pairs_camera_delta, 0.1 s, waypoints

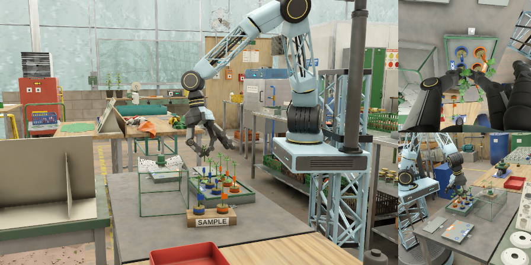R 19 74 1352, 15 99 1, 95 -15 28, 1, tips 0 -13 176, 30 110 168, 0 11 178, -30 110 168. Base. Camera 451, -1 -99 -16

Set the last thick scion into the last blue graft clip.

position x=+0 y=+10 z=+2 rotation rx=-0.3 ry=+0.2 rz=+0.2 grip=-1 thumb thumb_x=+0 thumb_y=+2 thumb_z=-1 index index_x=+0 index_y=+1 index_z=+0 middle middle_x=+0 middle_y=-4 middle_z=-1 ring ring_x=+0 ring_y=+0 ring_z=+0 | base forward=+0 left=+0 turn_left=+0.0
